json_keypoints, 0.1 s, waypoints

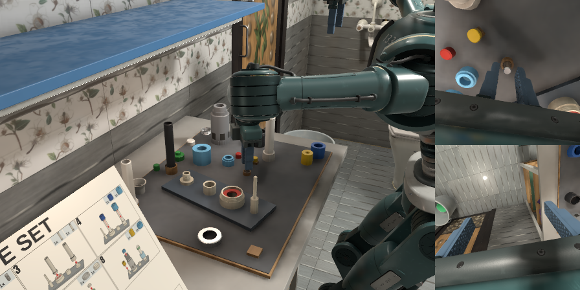R 309 -298 1191, 0 0 -100, 0 100 0, 110. L 416 154 899, 0 0 -100, -59 81 0, 25. Base. Camera 67 1016 1427, 40 -79 -46, -89 -45 -1
{"right": {"points": [309.2, -297.8, 1310.7, 309.2, -362.7, 1190.6, 309.2, -232.7, 1190.7]}, "left": {"points": [416.1, 153.8, 1018.5, 402.4, 172.0, 898.5, 429.4, 135.4, 898.5]}, "base": [0.0, 0.0, 0.000]}

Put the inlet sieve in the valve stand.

{"right": {"points": [308.9, -296.8, 1310.2, 308.9, -361.8, 1190.2, 308.9, -231.8, 1190.2]}, "left": {"points": [415.7, 154.3, 1013.8, 402.6, 172.0, 893.7, 429.2, 135.1, 894.0]}, "base": [0.2, -0.1, 0.000]}
